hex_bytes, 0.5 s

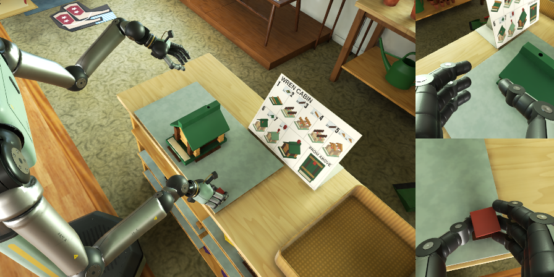R 64 1119 590, 63 73 27, 49 -11 -86, 21, tips 0 -20 144, 23 19 146, 0 19 147, -23 15 145. L -89 893 1092, 80 59 -12, -14 -1 -99, 36, tips 0 28 145, 23 -26 147, 0 -26 146, -23 -26 146. Base. Camera 1181, 2 79 61, 100 -2 0

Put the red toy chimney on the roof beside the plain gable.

89281976E800800800F45800800800800800800800800800800800800800800800800800800B76800800800800800800800800800800800800800800800
